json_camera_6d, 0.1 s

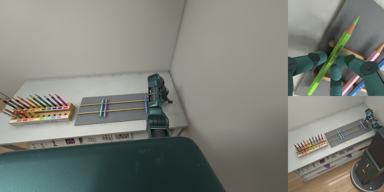R 98 53 822, -14 63 77, -98 0 -17, 12, tips 0 -25 152, 8 4 153, -8 5 153. Base. Head 85 52. Camera 717, 0 -62 -79
{"arm": {"position": [0.098, 0.053, 0.822], "rotation": [0.106, 0.780, -0.617, -0.985, -0.005, -0.174], "gripper": 0.012, "thumb": [0.000, -0.025, 0.152], "index": [0.008, 0.004, 0.153], "middle": [-0.008, 0.005, 0.153]}, "base": [0.000, 0.000, 0.000], "head": [1.483, 0.906]}

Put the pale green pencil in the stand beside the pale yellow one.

{"arm": {"position": [0.098, 0.055, 0.825], "rotation": [0.105, 0.781, -0.616, -0.985, -0.004, -0.174], "gripper": 0.011, "thumb": [0.000, -0.025, 0.152], "index": [0.007, 0.005, 0.153], "middle": [-0.007, 0.004, 0.152]}, "base": [0.000, 0.000, 0.000], "head": [1.481, 0.907]}
